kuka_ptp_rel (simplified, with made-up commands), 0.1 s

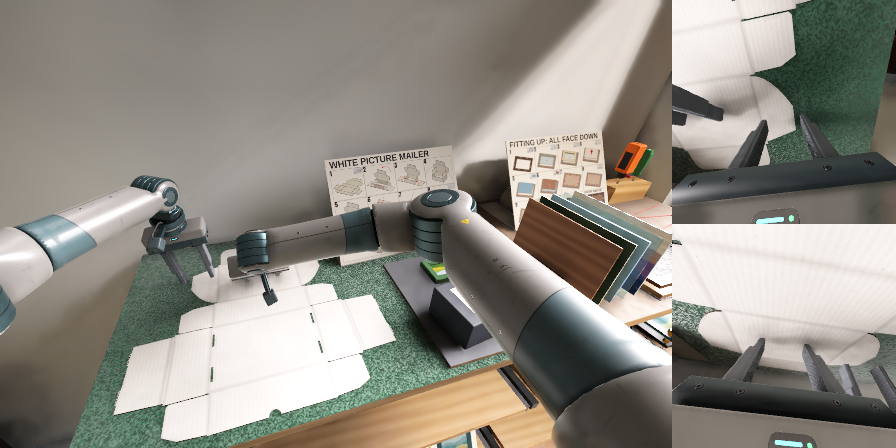R joints 86 14 -103 86 45 -67 86, 794 -16 20, 65 0 -76, 0 100 0, 70. L joints 86 16 -91 50 88 -77 34, 826 146 31, 14 -8 -99, 1 100 -8, 60. Torso joints 643. Base. Camera 140 -26 571, 81 -24 -53, -29 -96 0

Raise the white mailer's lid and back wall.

R: GRIP(70.0)
